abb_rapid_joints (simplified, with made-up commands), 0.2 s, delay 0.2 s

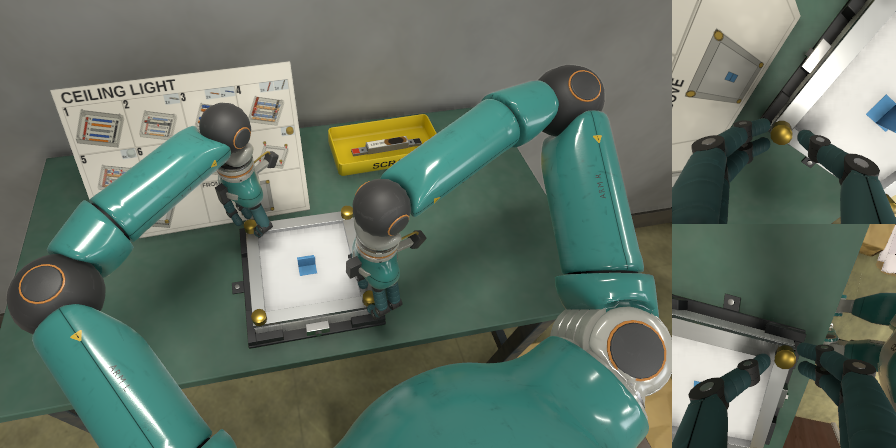R joints 144 54 -85 128 -67 80 97, 344 -42 77, 0 -2 -100, -100 -8 0, 29, tips 0 -24 145, 12 22 146, -12 23 147. L joints 129 54 -79 87 -77 92 -98, 567 98 74, 1 -1 -100, -93 -36 0, 29, tips 0 23 145, 12 -23 146, -12 -23 146. Torso joints 311. Base. Camera 65 158 738, 53 -25 -81, -41 -91 1
T_ROB_R: MoveAbsJ [143.8,54.5,-85.3,128.0,-66.8,79.8,96.6], v10, fine, tool0;
T_ROB_R: g_MoveTo 29.1;
T_ROB_R: Set_thumb [0.0,-23.6,145.2];
T_ROB_R: Set_index [11.5,22.3,146.2];
T_ROB_R: Set_middle [-11.5,23.1,146.7];
T_ROB_L: MoveAbsJ [128.5,54.4,-79.2,86.8,-77.5,92.3,-97.9], v10, fine, tool0;
T_ROB_L: g_MoveTo 29.1;
T_ROB_L: Set_thumb [0.0,23.5,145.0];
T_ROB_L: Set_index [11.5,-22.9,146.5];
T_ROB_L: Set_middle [-11.5,-22.6,146.2];
Set_torso [310.9];
Set_base [0.0,0.0,0.0];

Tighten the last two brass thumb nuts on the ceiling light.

T_ROB_R: MoveAbsJ [148.8,56.1,-80.2,123.0,-58.4,86.3,93.7], v300, fine, tool0;
T_ROB_R: g_MoveTo 59.4;
T_ROB_R: Set_thumb [0.0,-38.2,145.2];
T_ROB_R: Set_index [11.5,37.1,146.2];
T_ROB_R: Set_middle [-11.5,37.3,146.7];
T_ROB_L: MoveAbsJ [133.8,53.9,-76.6,82.0,-74.2,99.0,-99.6], v300, fine, tool0;
T_ROB_L: g_MoveTo 59.7;
T_ROB_L: Set_thumb [0.0,38.2,145.1];
T_ROB_L: Set_index [11.5,-37.5,146.4];
T_ROB_L: Set_middle [-11.5,-37.4,146.2];
